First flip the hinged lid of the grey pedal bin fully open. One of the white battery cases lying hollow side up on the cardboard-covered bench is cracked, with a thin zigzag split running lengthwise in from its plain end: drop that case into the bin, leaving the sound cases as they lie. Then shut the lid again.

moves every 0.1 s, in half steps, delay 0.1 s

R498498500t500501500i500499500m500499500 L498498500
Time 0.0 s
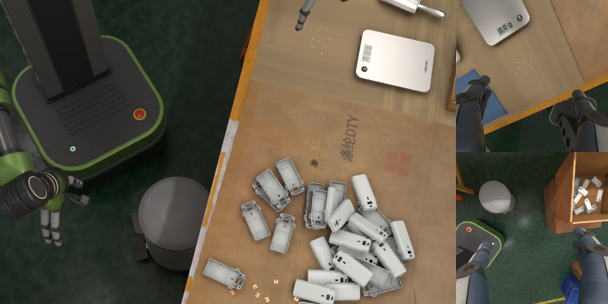C568 R425848351507599488474490404126t500425646i512574647m488574647e380779419 L577849496510599497427505432126t500575645i512426647m488426647e499781518

R498500506498494498500t500509500i500491500m500491500 L493498488498500498500
R503502512492486497500t500512500i500488500m500488500 L488498469494502496500
R505506520487476493500t500511500i500489500m500489500 L480498443489502493500
R508508524483470491500t500510499i500490499m500490499 L476498421485504489500
R508510529481466489500t500511500i500489500m500489500 L471498408483504487500
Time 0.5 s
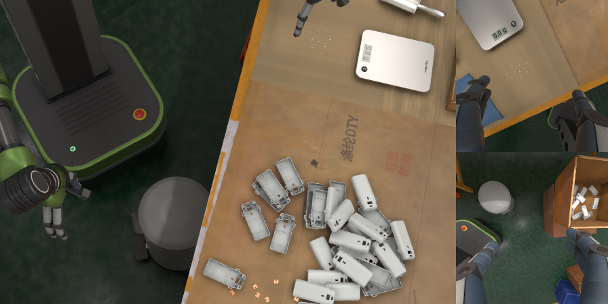C568 R426849353512598483485485402104t500439646i512560647m488560647e379782423 L575849487513599492427504432126t500575645i512426647m488426647e495783516

R510510529479464487500t500511500i500489500m500489500 L469498402483506487500
R510510529479462487500t500512500i500488500m500488500 L469498402481506487500
R510510529479462489500t500511500i500489500m500489500 L471498402481506487500
R510510529479462489500t500511500i500489500m500489500 L471498402481504487500
R510510529479462489500t500511500i500489500m500489500 L471498400481504487500
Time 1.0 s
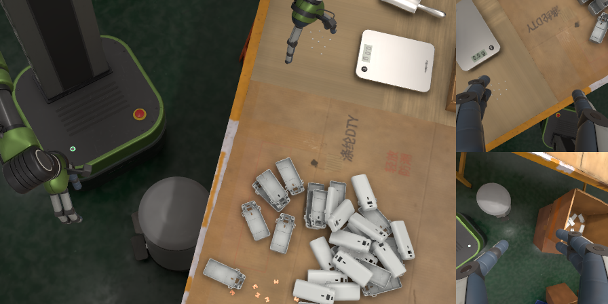C568 R429851359526593473510469405070t500456646i512543647m488543647e375787434 L569849465522595479424503435126t500575645i512426647m488426647e487786512

R512510527477462488500t500505500i500496500m500496500 L471500402481504485500
R512510529479462487500t500517497i500487498m500487498 L471500402481506485500
R510510527479464487500t500504499i500497499m500497499 L471498402481506485500
R510510527479464489500t500516497i500487498m500487498 L469498402481506487500
R510510527479464489500t500495501i500502501m500502501 L471498400481504487500
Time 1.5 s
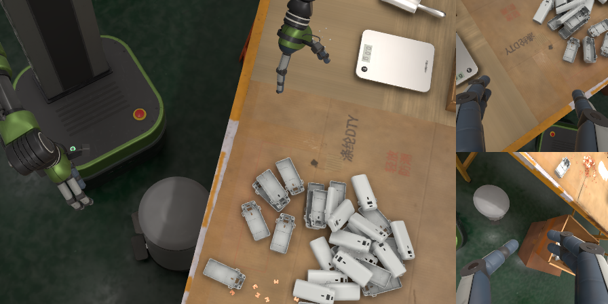C568 R433854365543585468532453418045t500470644i512531646m488531646e371790443 L563849443530589465422502437126t500575645i512426647m488426647e481787509

R510510529479462489500i500503501m500503501 L471500402481504487500
R510510529479462487500 L471500402481504487500
R512510527477462488500 L471500402481506487500
R512510527477464488500 L471498402481506487500
R512510527479464489500 L471498402481506487500
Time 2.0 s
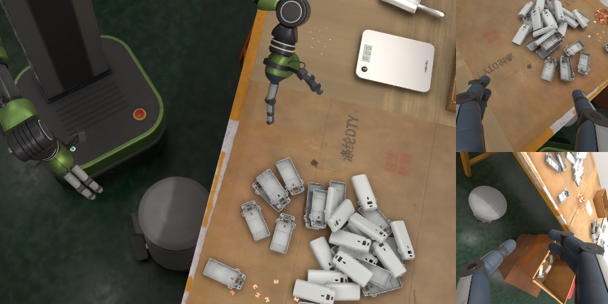C568 R436856371559575470549437439052t500465645i512534647m488534647e367792450 L557849421536580452420500440126t500575645i512426647m488426647e479787504

R510510527479462489500 L471498402481504487500
R510508527479462489500 L471500402481504485500
R510510527479462487500 L471500402481506485500
R512510525479464487500 L471500402481506487500
R512510527479464487500 L471498402481506487500
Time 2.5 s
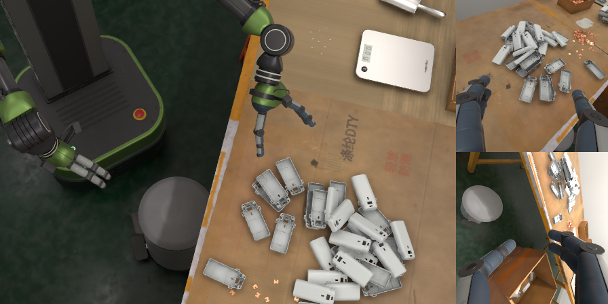C568 R439858377572566477557425465053t500465645i512534647m488534647e364792455 L551849398542569440418500443126t500575645i512426647m488426647e480785497

R512510525479464489500 L471500404481504487500
R510508525481466489500 L474498416483504489500
R508508522483470491500 L479498431485504491500
R505506516488480495500 L485498455
L492498478496502496500
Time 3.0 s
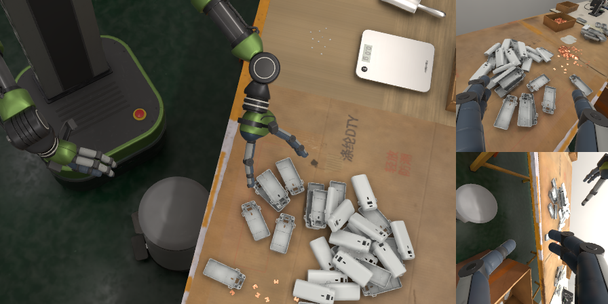C568 R442860381581558487557418490053t500465645i512534647m488534647e362793458 L546849381544558432416500445126t500575645i512426647m488426647e483781488

hold
hold
L498498502
hold
hold
R498496502 L496498502
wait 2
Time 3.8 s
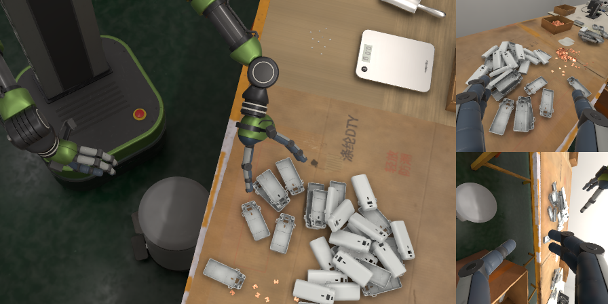C568 R442860382581558488557418491053t500465645i512534647m488534647e362793458 L545849379544558431416500446126t500575645i512426647m488426647e483781487

L498496502
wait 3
R498500500
R498502500
R498506502e502508498 Le498508500
R500508502e502512498 L498496502
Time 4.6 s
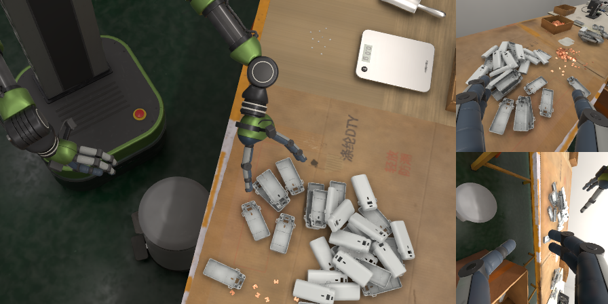C568 R442860382581558488557418491053t500465645i512534647m488534647e362793458 L545849380544558431416500446126t500575645i512426647m488426647e483781487

R500512502e502516498
R498514500e502516498 Le496520504
R498518500e502518498 Le496522504
R498520502e502522498 Le496526504
R500524502e502526498 Le494530506
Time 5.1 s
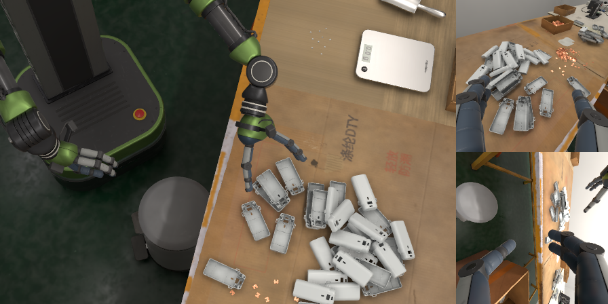C568 R442864382581558488557418491053t500465645i512534647m488534647e362797458 L545848380544558431416500446126t500575645i512426647m488426647e481786489

R498526502e502528498 Le494534506
R498530502e502532498 Le494536506
R498532500e502534498 Le494538506
R498534502e502536498 Le494540506
R500536500e502538498 Le494542506
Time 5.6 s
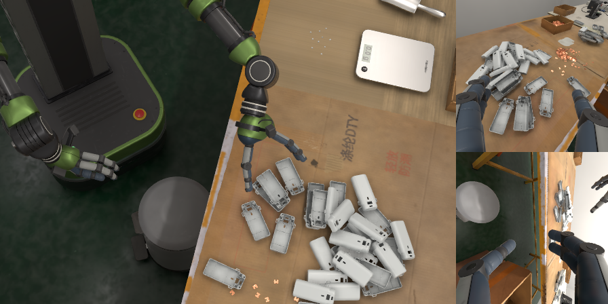C568 R442871382581558488557418491053t500465645i512534647m488534647e362804458 L545848380544558431416500446126t500575645i512426647m488426647e480795491

R500538502e502540498 Le494544506
R500542502e502544498 Le496546504
R498544502e502546498 Le496548504
R498546500e502548498 L500496500e496550502
R498548500e502550498 Le498552502
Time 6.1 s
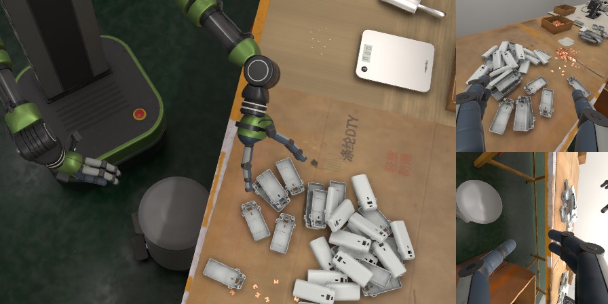C568 R442881382581558488557418491053t500465645i512534647m488534647e362813458 L545848380544558431416500446126t500575645i512426647m488426647e478805492

R498548500e502550498 Le498552502
R498550502e502550498 Le498552502
R498552502e502550498 Le500550500
R498554502e502550496 L498498502e500550500
R500554500e502550496 Le502550498
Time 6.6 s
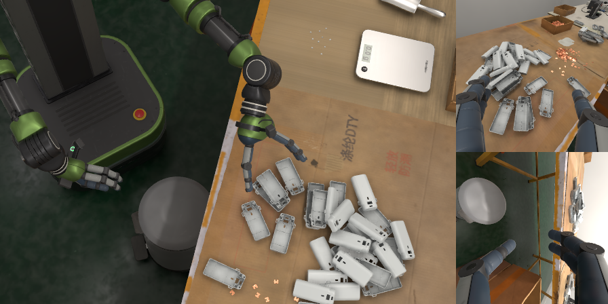C568 R442892382581558488557418491053t500465645i512534647m488534647e362824458 L545848380544558431416500446126t500575645i512426647m488426647e478816493

R500554500e504550496 Le502550498
R500556500e502550496 Le504548496
R498554502e502550496 Le504548496
R498552502e502550498 Le506548494
R498550502e502552498 Le506548494
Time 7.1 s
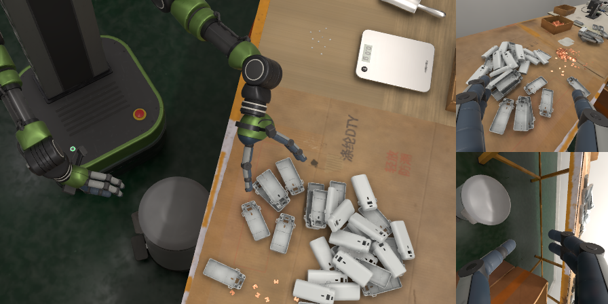C568 R442904382581558488557418491053t500465645i512534647m488534647e362836458 L545848380545558431416500446126t500575645i512426647m488426647e478827492

R500550500e502552498 Le507548491
R500550500e502552498 Le507548491
R500552500e502552498 Le507546491
R498552502e502552498 Le509546491
R498552502e502552498 Le509544489
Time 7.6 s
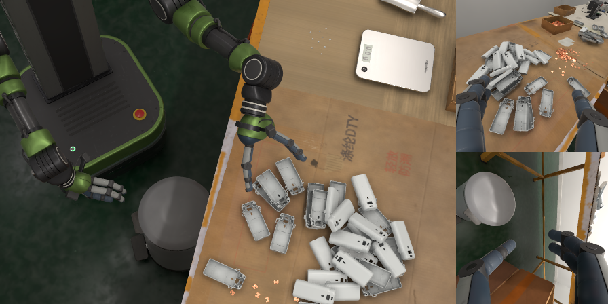C568 R442915382581558488557418491053t500465645i512534647m488534647e362845458 L545848380545558431416500446126t500575645i512426647m488426647e480836491

R498550502e502552498 Le509544489
R498550502e502552498 Le511544489
R498550500e502552498 Le511544487
R500550500e502552498 Le511542487
R500550500e502552498 Le511542487
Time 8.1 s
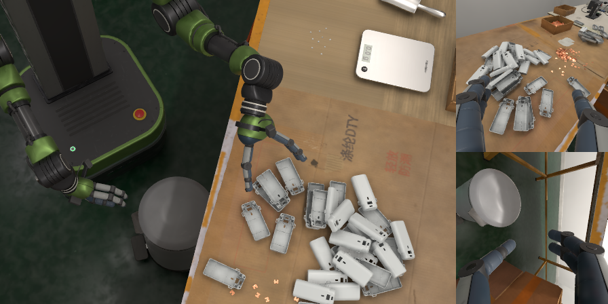C568 R442927382581558488557418491053t500465645i512534647m488534647e362858458 L545848380545558431416500446126t500575645i512426647m488426647e482848488

R500548502e502552498 Le513542485
R498548502e500552498 Le513542485
R498548502e500552500 Le513540485
R498546500e500552498 Le513538485
R500544500e500550498 Le515538485
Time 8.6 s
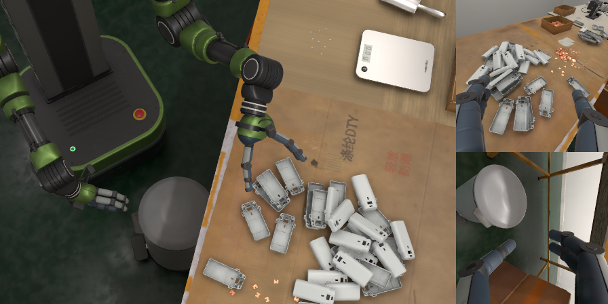C568 R442938382581558488557418491053t500465645i512534647m488534647e362870458 L545848380545558431416500446126t500575645i512426647m488426647e485857485

R500540500e500550500 Le515538483
R500538500e500548500 L498500502e513534485
R498536502e500542500 Le513530485
R498534502e502536498 Le511526487
R498532502e502532498 Le511522489
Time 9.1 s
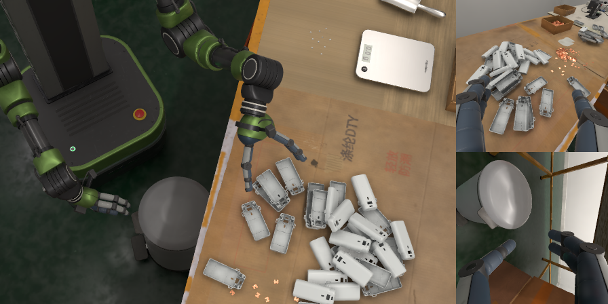C568 R442947382581558488557418491053t500465645i512534647m488534647e362880458 L545848380544558431416500446126t500575645i512426647m488426647e488864482

R500530500e502530498 Le509520489
R500528500e502528498 Le509518489
R500524500e502524498 Le507516491
R498520502e502522498 Le507514491
R498518502e502518498
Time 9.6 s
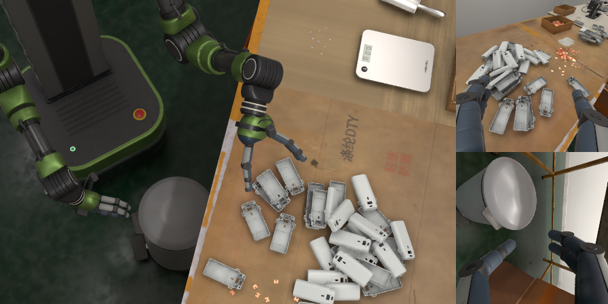C568 R442953382581558488557418491053t500465645i512534647m488534647e362886458 L545848380544558431416500446126t500575645i512426647m488426647e489868480

R498516502e502516498
R500512500e502512498
R500508500e502508498
R500504500e502506498 L500500500
hold
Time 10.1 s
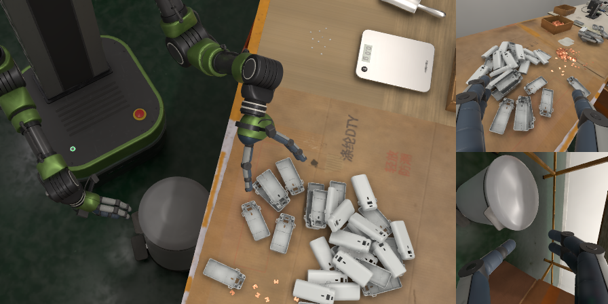C568 R442956382581558488557418491053t500465645i512534647m488534647e362888458 L545848380544558431416500446126t500575645i512426647m488426647e490869479

hold
hold
R498502502 L498500502
R498510502e502510498 L498510502e498512500
R498526500e502526498 L498526502e498528500
R500544500e502542496 L498544502e498544502
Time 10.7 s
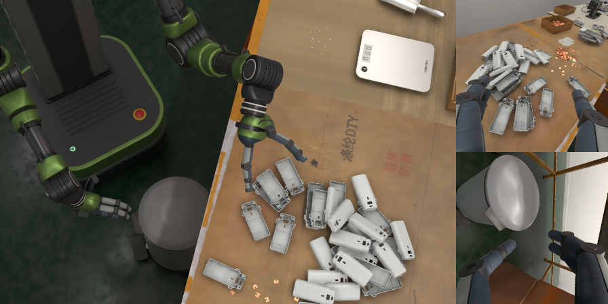C568 R442958382581558488557418491053t500465645i512534647m488534647e362890458 L545850380545558431416500446126t500575645i512426647m488426647e490871479

R500558500e504550496 L498558500e496554502
R500562500e504552496 L498560500e496556504
R500556500e502552496 L498556502e498554502
R500552500e502552498 L498552502e500552500
R498550502e500552498 L498550502e500552500
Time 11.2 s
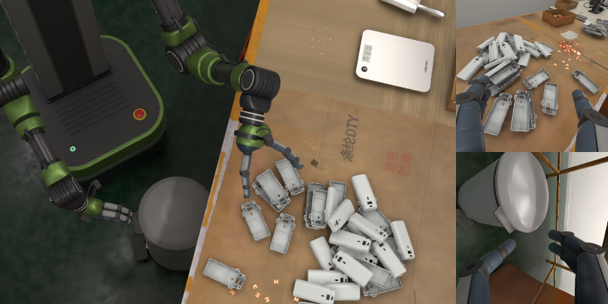C568 R442970382581558488557418491053t500465645i512534647m488534647e362901458 L545863380544558431416500446126t500575645i512426647m488426647e490883479

R498544502e500552500 L498544502e502550498
R498530502e498544502 L500530500e504540496
L500512500
R500502500
hold
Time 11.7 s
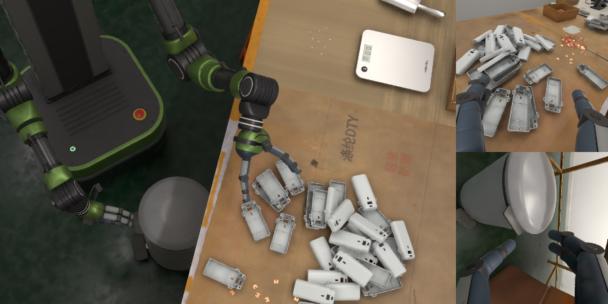C568 R442976382581558488557418491053t500465645i512534647m488534647e362909459 L545869379544558431416500446126t500575645i512426647m488426647e490890479

L498498502
hold
hold
R508528503500498498500 Lt500495500i500505500m500505500
R516556505500494498500
R529578510 Lt500495500i500505500m500505500
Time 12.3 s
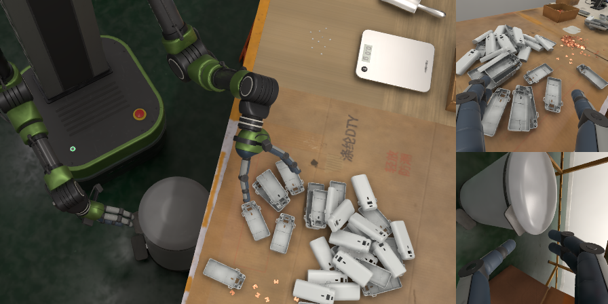C568 R443981382581557489556418492053t500465645i512534647m488534647e363909457 L545869380544558431416500446124t500571646i512430647m488430647e490890479

R537576513500494500500 Lt500497500
R545548517 Lt500492503i500506502m500506502
R549514519 Lt500498500i500502500m500502500
R537480515 Lt500493501i500506501m500506501
R523454508 Lt500486502i500511502m500511502
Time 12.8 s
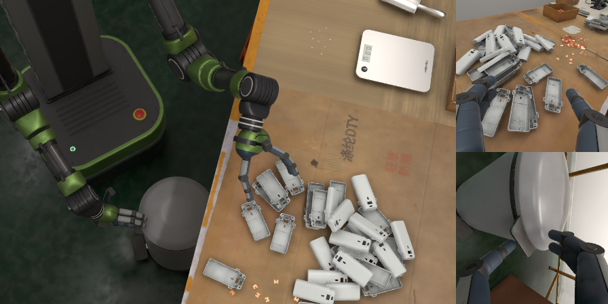C568 R453989385582557491557418494053t500465645i512534647m488534647e368908452 L545869380544558431416500446112t500565647i512435648m488436648e490890479

R510430505 Lt500503499i500498499m500498499
R510410503 Lt500506498
R517392507
R527380510t500502500 Li500497499m500497499
R535376516500500494500
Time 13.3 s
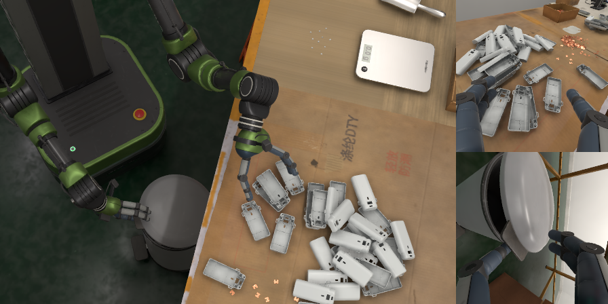C568 R456970387581557491557418494054t500463645i512534647m488534647e365909456 L545869380544558431416500446115t500566646i512434647m488434647e490890479

R541376517499500490500
R550380522499498484500
R560386524499498480500t500502500
R570396529498498476500t500503500
R581406532498500474500
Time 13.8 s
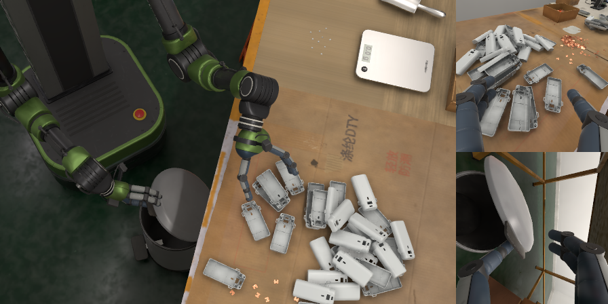C568 R468944391587548490548412495054t500464646i512534647m488534647e366909456 L545869380544558431416500446116t500567645i512434647m488434647e490890479

R593420539498500472500
R603436543498500472500 L498498502500498500500
R612454546498498470500 L498500502500490500500
R616472546498498472500 L500500500502478500500
R609488544498500474500t500499500 L500502498504468500500
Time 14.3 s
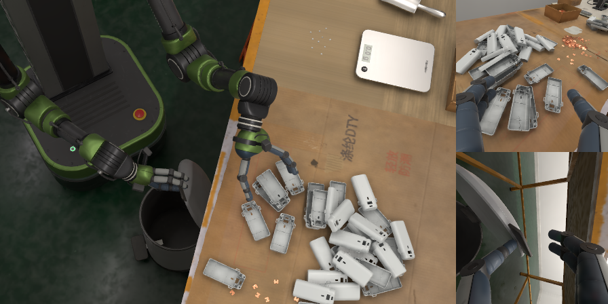C568 R488931399595531490531405497051t500467645i512534647m488534647e371908454 L545869380547558433418500443116t500567645i512434647m488434647e490890479

R599494539498500476500t500499500 L500500498506460500500
R581498534499500482500t500498500 L498500498506456498500
R566500527 L498500498506454498500
R556500522 L500500498506454498500
R543500517500500498500 L500500498506454500500
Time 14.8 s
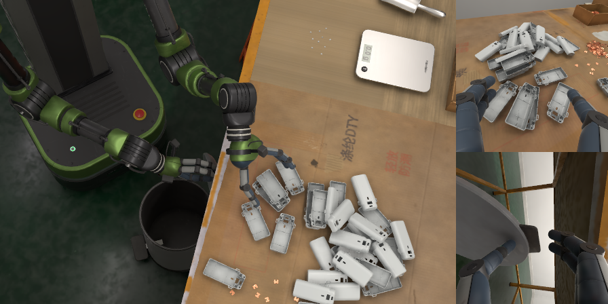C568 R510930406598518489517402498053t500465645i512534647m488534647e381906451 L546870380566560456442504419116t500567645i512434647m488434647e483891474

R502498502 L500500498506454500500
R456494479 L500500498506454500500
R420492450500504504500 L500498498508454497500
R406490427503508510500 L500500498508454497500
R411490406503512516500 L502500498508454497500
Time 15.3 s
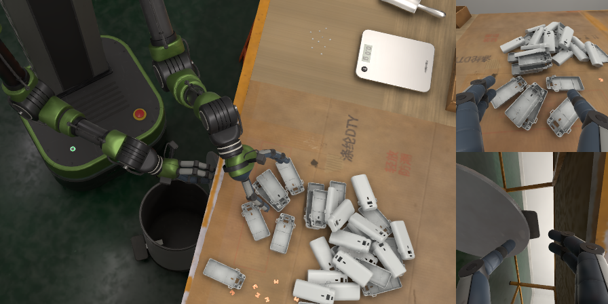C568 R501929400597519487519402497053t500465645i512534647m488534647e377907452 L547870380577561484473509404116t500567645i512434647m488434647e479887467

R418490394505514520500 L504500498506454498500
R426488387506516522500 L504500498506454500500
R425488383506518522500 L502502496506454500500
R426490385506518522500 L502500498506454500500
R427488383506518524500 L504500498506454498500
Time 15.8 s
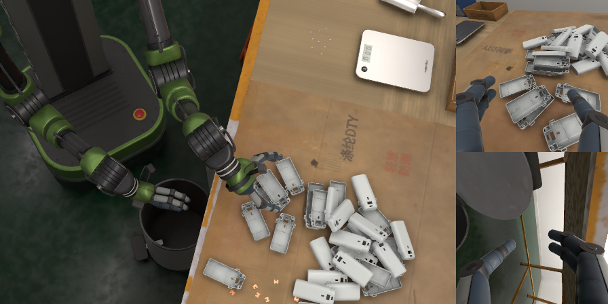C568 R484927376591535478533406490053t500465645i512534647m488534647e377906446 L548871380578561515508514401116t500567645i512434647m488434647e477880457

R428490385506516524500 L504500498506454498500
R428488385506516524500 L504500498506456500500
R428490385506518522500 L504500498508456499500
R430488389506518522500 L506500498506456500500
R437490402505516520500 L504500500506460500500
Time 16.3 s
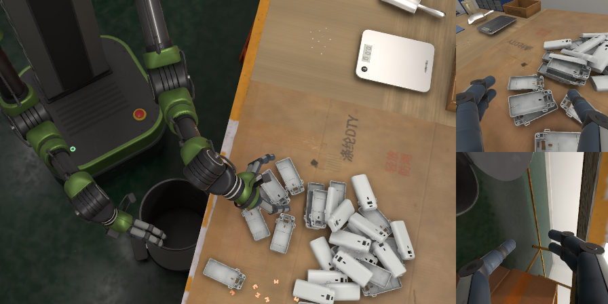C568 R468926350581550469546414480053t500465645i512534647m488534647e381902433 L549872379568559544541519411116t500567645i512434647m488434647e478867447

R448492422503512516500 L504500500504468500500
R468494452501508510500 L502498502502482500500
R486496479500504506500 L500498502
hold
L500498502500500500500
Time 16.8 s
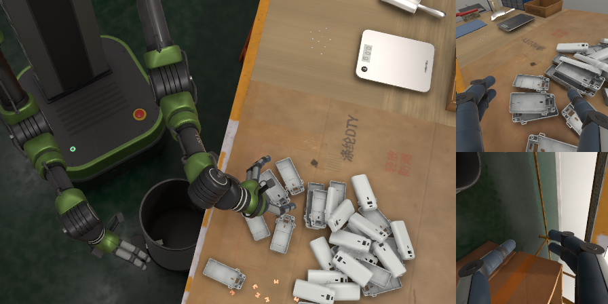C568 R460925340575557466552418476053t500465645i512534647m488534647e383899426 L549872379561558554554520418116t500567645i512434647m488434647e479859443

R500498502
L500498502
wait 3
L500500504
hold
hold
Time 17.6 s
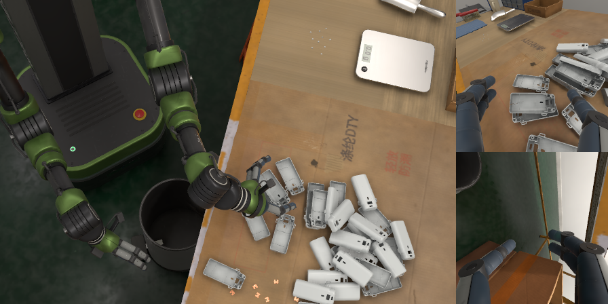C568 R461925340574557466552418476053t500465645i512534647m488534647e383899426 L550872379561558555554521418116t500567645i512434647m488434647e479859443

hold
L505522508
L507544514498500502500
L509558517
L507554516498498502500
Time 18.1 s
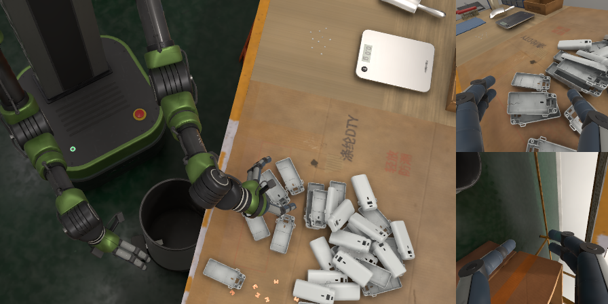C568 R461925340574557466552418476053t500465645i512534647m488534647e383899426 L551878381560558554554521418116t500567645i512434647m488434647e480862445

L503548512
L499540508500500502500
L498524506
L498512504
hold
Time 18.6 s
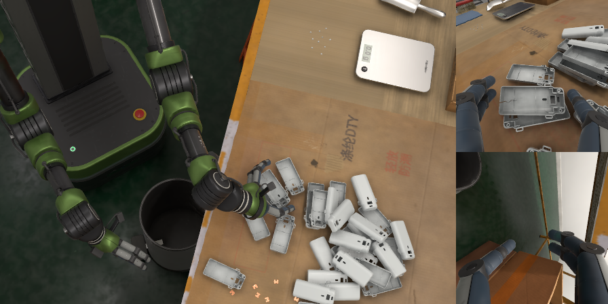C568 R461925340574557466552418476053t500465645i512534647m488534647e383899426 L551886382560559554554521418116t500567645i512434647m488434647e480866447

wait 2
Lt500496500i500504500m500504500
Lt500488500i500512500m500512500
Lt500488500
Lt500489500i500511500m500511500
Lt500499500i500500501m500501500
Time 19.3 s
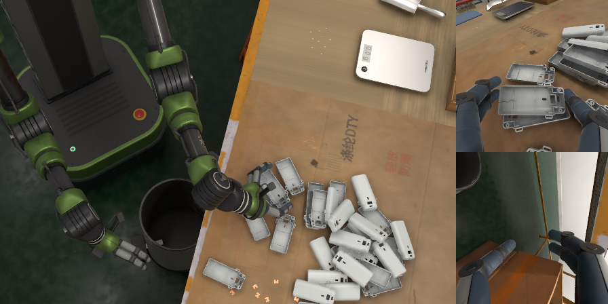C568 R461925340574557466552418476053t500465645i512534647m488534647e383899426 L551886382560559554554521418096t500557645i512446647m488442646e480866447

Lt500495501i500501501m500505501
Lt500491502i500504501m500509502
hold
L498496502t500489501i500507500m500513501
L500484502t500491500m500515501
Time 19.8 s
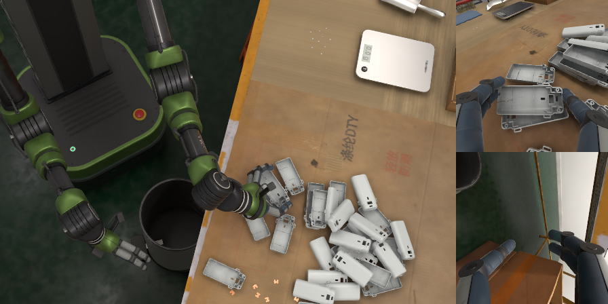C568 R461925340574557466552418476053t500465645i512534647m488534647e383899426 L551886382560559554554521418092t500554646i512450648m488441647e480865447

L502470500
L502454500t500491500i500502500m500516501
L502448500
L502448500
L500452500
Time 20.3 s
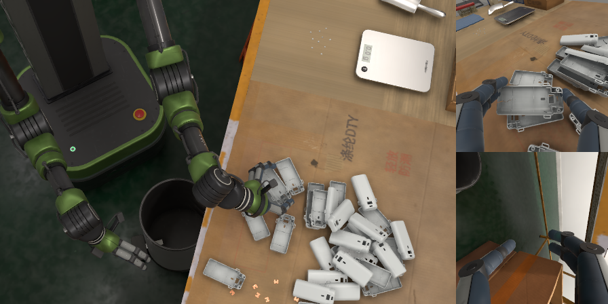C568 R461925340574557466552418476053t500465645i512534647m488534647e383899426 L551877382560559554554521418090t500554646i512454648m488441647e480862445

L500468502
hold
hold
hold
L469498510500506500500
L435498517498512498500
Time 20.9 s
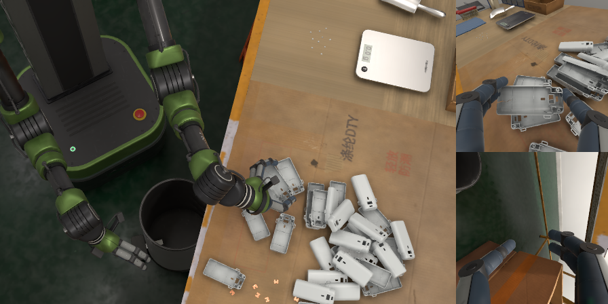C568 R461925340574557466552418476053t500465645i512534647m488534647e383899426 L552874382560559554554521418090t500554646i512454648m488441647e480862445

L400500525498518498500
L382498531498522498500
L372498533500524500500
L368500534500526500500
L368500534500526500500
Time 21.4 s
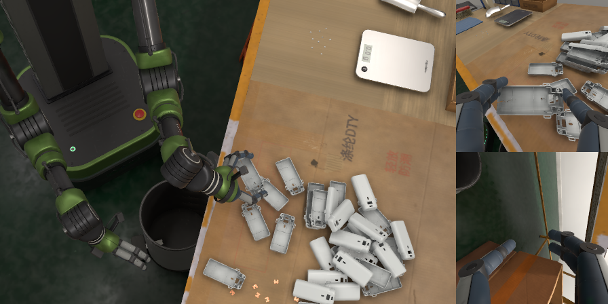C568 R460925340575557466552418476053t500465645i512534647m488534647e383899426 L529873387568560543540519410090t500554646i512454648m488441646e466880454

L368502534500526500500
L368508534500526500500
L370518531500528500500
L374534531500530498500
L380548529500532498500
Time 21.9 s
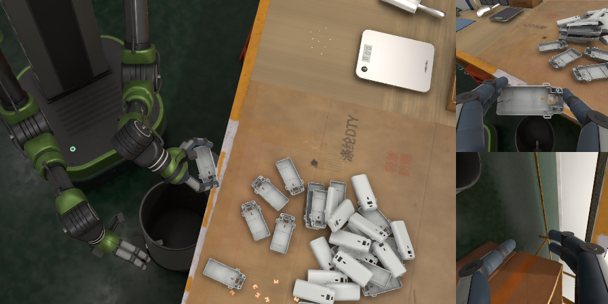C568 R460925340575557466552418476053t500465645i512534647m488534647e383899426 L501875394576560527520518404090t500554646i512454648m488441646e452892467

L392568528500534500500
L405586523498536500500
L425604519498536500500
L443616514498536500500
L465626511498534500500
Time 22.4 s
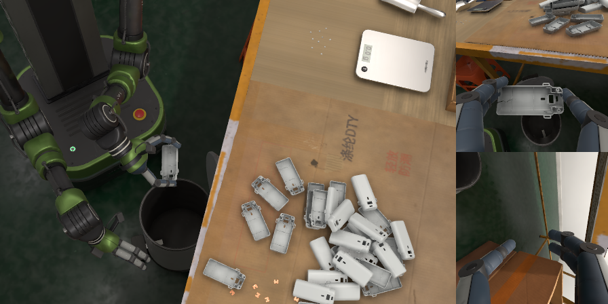C568 R460925340575557466552418476053t500465645i512534647m488534647e383899426 L479893399581559505494517402090t500554646i512454648m488441646e447903488

L480630505498530500500
L492632503498528500500
L500632500498528500500
L506632500498528500500
L508632499498528500500
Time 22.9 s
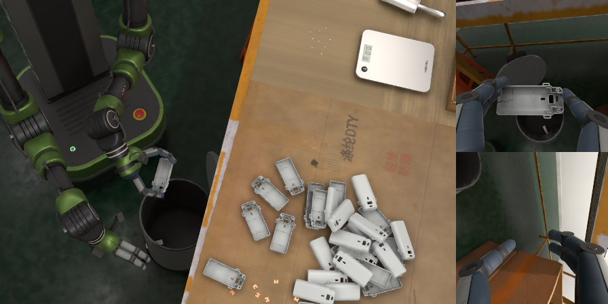C568 R460925340575557466552418476053t500465645i512534647m488534647e383899426 L476922399580558486472516405090t500554646i512454648m488441646e450908507

L508632499498526500500
L508632499498526500500
L508632499498528500500
L508632499498528500500
L508632499498528500500
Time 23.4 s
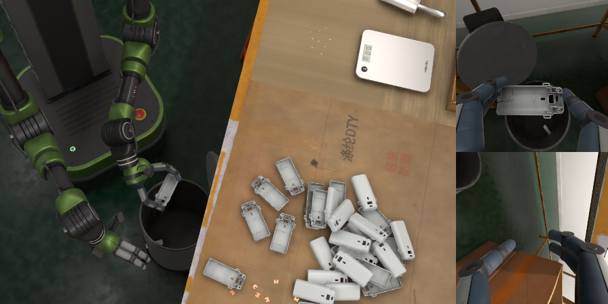C568 R461925340574557466552418476053t500465645i512534647m488534647e383899426 L478951398576558470454516413090t500554646i512454648m488441646e452909516

L508632497498526500500
L508632497498528500500
L508628497496526500500
L508614499498524500500
L506592498498520500500
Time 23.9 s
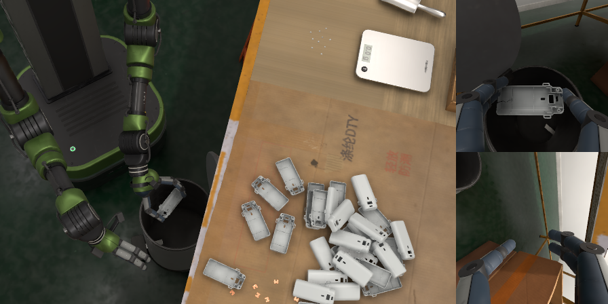C568 R461925340574557466552418476053t500465645i512534647m488534647e383899426 L479980397569557455438515423090t500554646i512454648m488441646e453909513

L504556498
hold
hold
hold
hold
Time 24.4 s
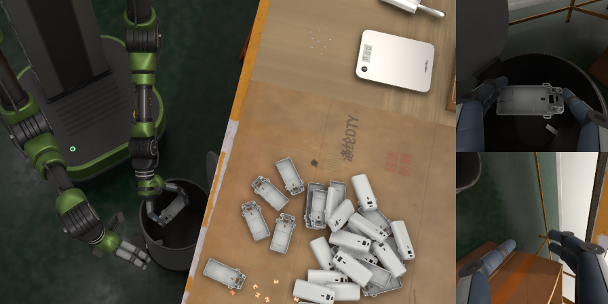C568 R461925340574557466552418476053t500465645i512534647m488534647e383899426 L480990396565557450432514428090t500554646i512454648m488441646e453908509

hold
hold
L498500500
L498500498
hold
hold
